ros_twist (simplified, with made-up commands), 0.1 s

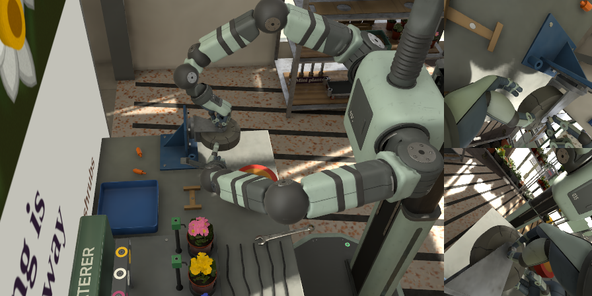R 473 -166 121, 1 0 -100, -99 14 -1, 1, tips 12 30 104, 13 50 105, 6 37 53, -8 36 47. L 485 -88 78, -15 -99 4, 0 4 100, 48, tips 13 -9 104, 20 -69 105, 6 -69 106, -8 -34 55. Base. Camera 524 860 1082, -4 -69 -72, -100 4 2

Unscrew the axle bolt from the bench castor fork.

right_twist: {linear: {x: 0.000, y: -0.001, z: 0.008}, angular: {x: -0.03, y: 0.06, z: 1.13}}
right_gripper: {position: 0.000}
right_thumb: {thumb_x: 0.005, thumb_y: -0.060, thumb_z: 0.020}
right_index: {index_x: -0.010, index_y: 0.070, index_z: 0.020}
right_middle: {middle_x: 0.000, middle_y: 0.000, middle_z: 0.000}
right_ring: {ring_x: 0.000, ring_y: 0.000, ring_z: 0.000}
left_twist: {linear: {x: 0.000, y: 0.004, z: 0.001}, angular: {x: 0.00, y: 0.00, z: 0.00}}
left_gripper: {position: 0.048}
left_thumb: {thumb_x: 0.000, thumb_y: 0.000, thumb_z: 0.000}
left_index: {index_x: 0.000, index_y: 0.000, index_z: 0.000}
left_middle: {middle_x: 0.000, middle_y: 0.000, middle_z: 0.000}
left_ring: {ring_x: 0.000, ring_y: 0.000, ring_z: 0.000}
cmd_vel: {linear: {x: 0.000, y: 0.000}, angular: {z: 0.00}}
